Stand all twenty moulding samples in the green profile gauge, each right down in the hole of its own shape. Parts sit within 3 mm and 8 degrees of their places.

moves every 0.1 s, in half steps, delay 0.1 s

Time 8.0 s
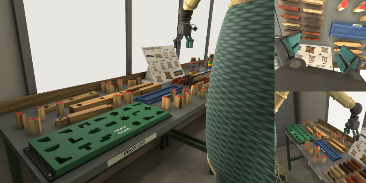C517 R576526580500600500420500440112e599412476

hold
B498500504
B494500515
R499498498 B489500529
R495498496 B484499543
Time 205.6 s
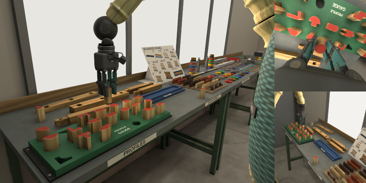C517 R475558428499600500434500425029e558412435

R591508467499502498500e542470481
R570508473
R545506484
R523504493
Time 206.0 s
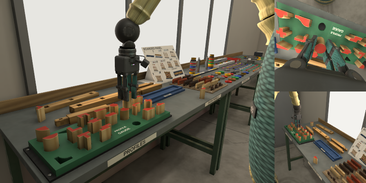C517 R491559423499600500433500426029e565407431

R510502497
hold
hold
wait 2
R512504487
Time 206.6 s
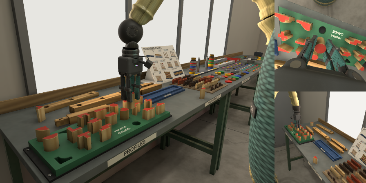C517 R492559422500600500433500426029e566406431

R524514477
R528534472
R524550477
R513556486
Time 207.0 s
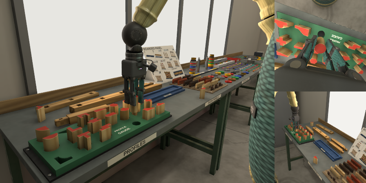C517 R497565418500600500433500426029e562407426

R503548496
R500538500
R502530499
R500526500
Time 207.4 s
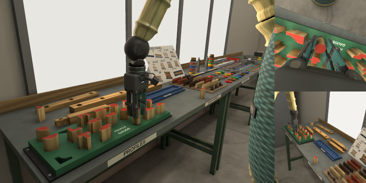C517 R498575417500600500433500426029e554411425

R500522500
R500514500
hold
hold
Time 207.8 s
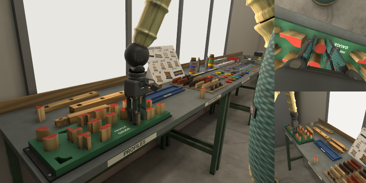C517 R498579417500600500433500426029e551413424

R500500500500500500510
R500500500500500500509
R502496499
R502490499
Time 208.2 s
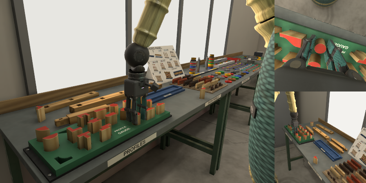C517 R498579417500600500433500426038e552413424

R500476500e521488510
R501460502e536480513
R511446517500502500500e553472520
R523444536500504500500
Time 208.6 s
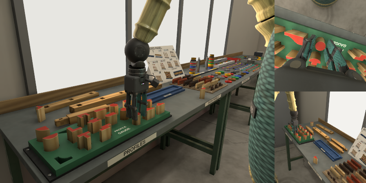C517 R498572418500600500433500426038e560408427

R540458565500512500500
R555476591499520498505
R562488603499528498500
R563494605500532500500e556490539
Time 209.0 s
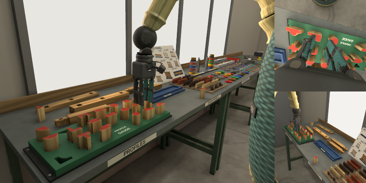C517 R508564434500600499425500434043e574404437

R564494604502534499500e555492537
R565494601502534499500e550492533
R569494600502534499500e549492526
R574498597502534499500e548494523
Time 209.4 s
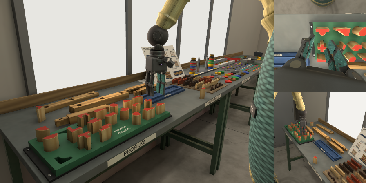C517 R522563457500600499411499455043e587402446

R579500592502534499500e547496521
R583502588504534498500e544496520
R588504585504534498500e543498518
R591506582502534499500
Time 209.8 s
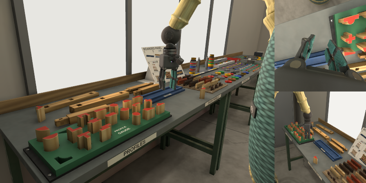C517 R540563477499600499402499479043e599402452

R594506578501536497500
R597508576501536497500
R600510573504534498500
R600510568504532498500e540504518
